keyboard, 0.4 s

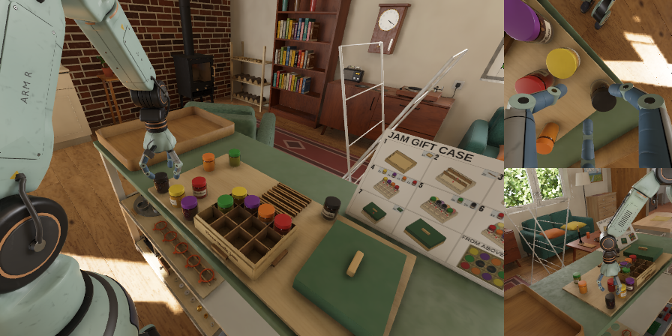R -268 426 616, 1 100 -1, -88 1 47, 72, tips 0 -44 147, 38 22 147, -38 22 147. Base. Camera 533, 2 55 84, 100 -4 0

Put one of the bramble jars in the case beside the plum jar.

> a25 f1 w13
